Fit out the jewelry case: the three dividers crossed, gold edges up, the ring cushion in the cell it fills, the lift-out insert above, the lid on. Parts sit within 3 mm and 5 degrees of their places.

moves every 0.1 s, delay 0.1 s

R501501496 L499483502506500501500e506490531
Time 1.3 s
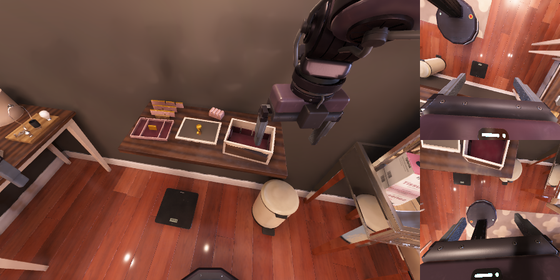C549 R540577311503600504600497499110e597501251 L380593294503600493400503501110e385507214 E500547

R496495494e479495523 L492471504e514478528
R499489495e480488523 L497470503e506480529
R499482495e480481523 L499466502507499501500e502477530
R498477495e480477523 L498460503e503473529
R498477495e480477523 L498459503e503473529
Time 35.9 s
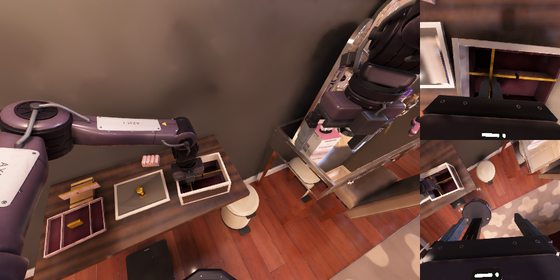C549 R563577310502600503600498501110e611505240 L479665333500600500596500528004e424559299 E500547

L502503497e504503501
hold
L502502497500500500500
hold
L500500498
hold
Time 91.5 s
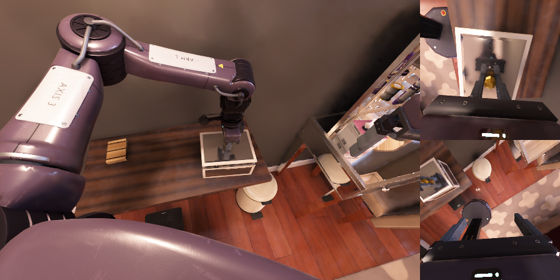C555 R582575288503600502596498472110e608502208 L515639339500600499491501600026e450541317 E517553

hold
hold
hold
L501500497
L500501497500499500500
L500503497
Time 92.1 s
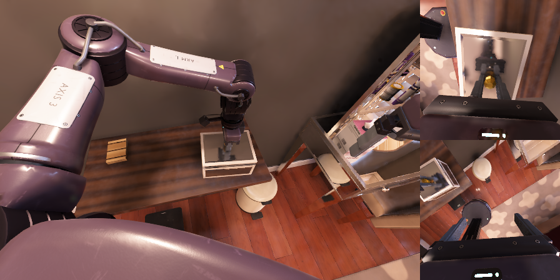C555 R582575288503600502596498472110e608502208 L515639339500600500492500600026e450541317 E517553

L500504497
L500504497
L500504497
L501504497
L501504497
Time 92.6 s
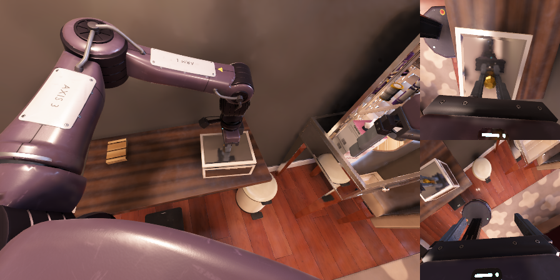C555 R582575288503600502596498472110e608502208 L514642339500600500491500600026e450542317 E517553

L501504497
L501505497
hold
hold
L500502497500500500535
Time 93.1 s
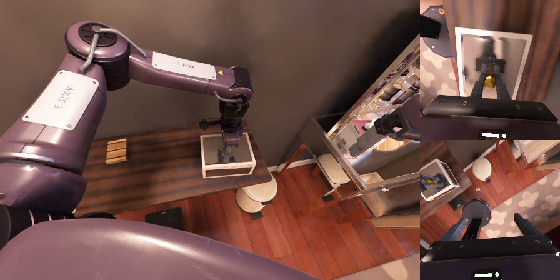C555 R582575288503600502596498472110e608502208 L515644340500600500491500600026e450544318 E517553

hold
hold
hold
hold
hold
hold
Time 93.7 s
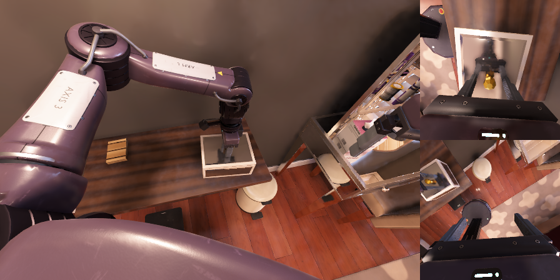C555 R582575288503600502596498472110e608502208 L514644340500600500491500600061e450544318 E517553

hold
hold
L501496497
L501491497
L501482497
L501473497
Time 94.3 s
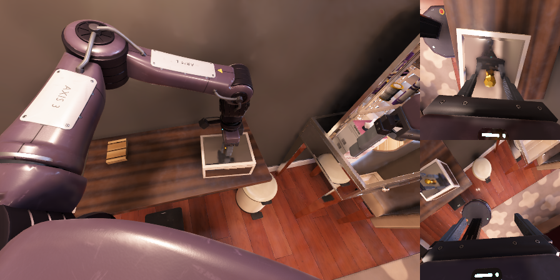C555 R582575288503600502596498472110e608502208 L514641340500600500491500600061e450543318 E517553

L499464496e497483497
L497461494e497474494
L493465492e493477494
L489472490e489482494
L484483488e486487495
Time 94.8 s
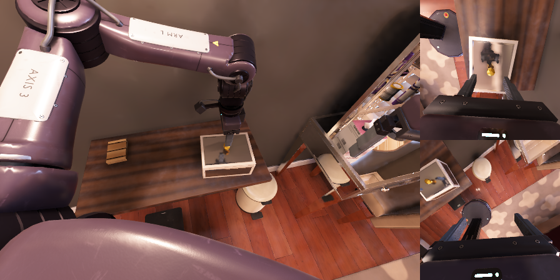C555 R582575288503600502596498472110e608502208 L512623338501600500491500600061e445530315 E517553

L482492486e483493496
L482497486e482500498
L482501486e481506500
L482504486
L483505486
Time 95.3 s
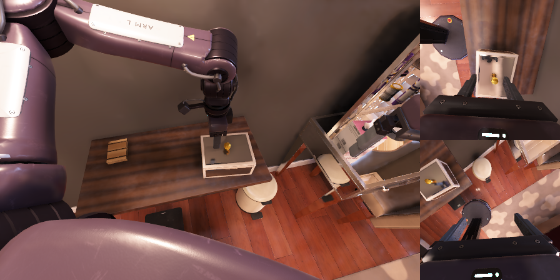C555 R582575288503600502596498472110e609502208 L502619333501600500491500600061e436524312 E517553

L484506487
L485506488
L489504490
L494502493
L499501495
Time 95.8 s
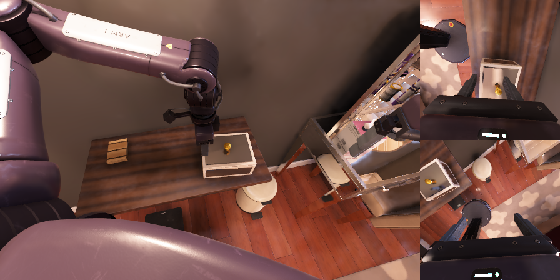C555 R583575289503600502596498472110e609502208 L493622328500600500491500600061e427526310 E517553

hold
hold
hold
hold
hold
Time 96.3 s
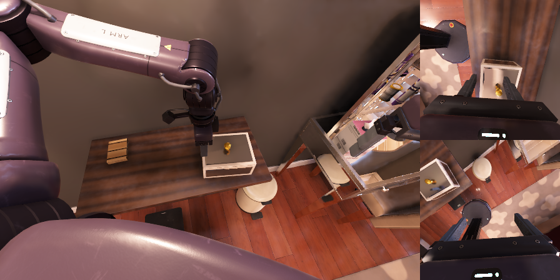C555 R583575289503600502596498472110e609502208 L493622328500600500491500600061e426526310 E517553

L502500496
hold
hold
hold
L503500497
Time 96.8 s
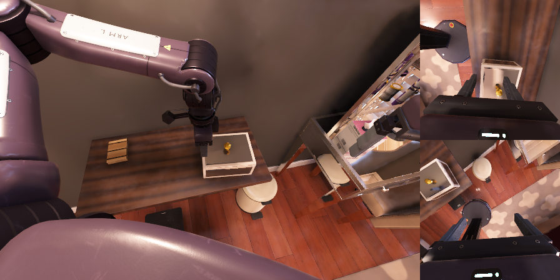C555 R583575288503600502596498472110e609502208 L493622327500600500491500600061e426526310 E517553

hold
hold
L502500497
hold
hold
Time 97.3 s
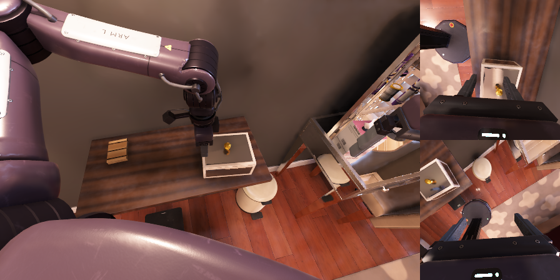C555 R583575289503600502596498472110e609502208 L493622327500600500491500600061e427526310 E517553

hold
hold
hold
hold
hold
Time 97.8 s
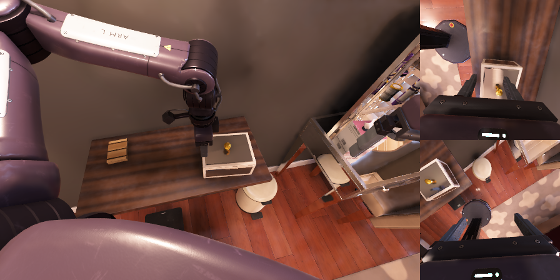C555 R583575289503600502596498472110e609502208 L493622327500600500491500600061e426526310 E517553

hold
hold
hold
hold
hold
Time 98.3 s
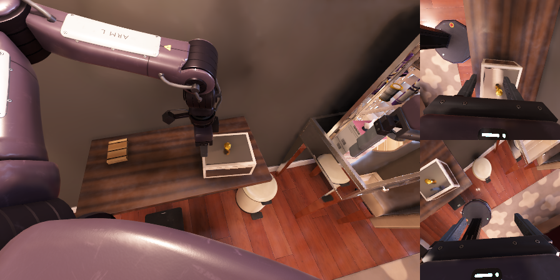C555 R583575289503600502596498472110e609502208 L493622327500600500491500600061e426526310 E517553

done
